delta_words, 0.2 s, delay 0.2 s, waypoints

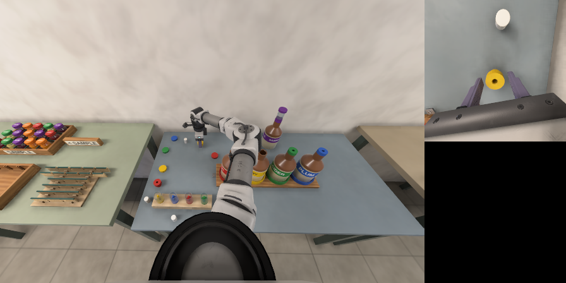R -77 687 613, 0 100 0, -5 0 100, 54. Base. Head 0 48. Camera 1463, 0 74 67, 100 0 0

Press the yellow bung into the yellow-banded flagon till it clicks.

R near 1 tipaway 0 close 27 B500500500 E497495
